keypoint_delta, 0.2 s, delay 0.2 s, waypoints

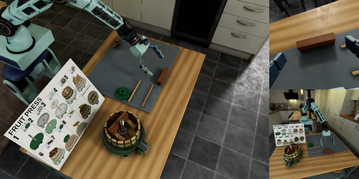R 121 896 776, 64 69 -34, -47 0 -88, 136. Base. Camera 1867, 0 82 57, 100 0 0

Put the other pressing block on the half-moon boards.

R505507495500499500501500500 B500500500
